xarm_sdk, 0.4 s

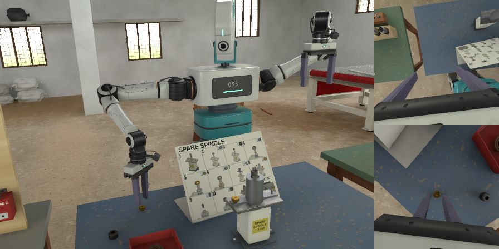R 266 -480 56, 0 0 -100, 65 -76 0, 38. L 342 300 477, 0 0 -100, 0 -100 0, 128. Base. Camera 1348 -641 689, -91 31 -29, 33 94 -4
right.set_servo_cartesian([266.0, -480.4, 56.1, 179.9, 0.1, 40.2])
right.set_gripper_position(250)
left.set_servo_cartesian([341.6, 300.2, 477.4, 180.0, 0.0, 0.0])
left.set_gripper_position(850)
base.move(0.0, 0.0, 0.0)

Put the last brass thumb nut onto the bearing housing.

right.set_servo_cartesian([265.3, -481.1, 53.0, 180.0, -0.1, 40.9])
left.set_servo_cartesian([341.9, 300.3, 477.3, 180.0, 0.0, 0.0])
base.move(-0.2, 0.0, 0.0)
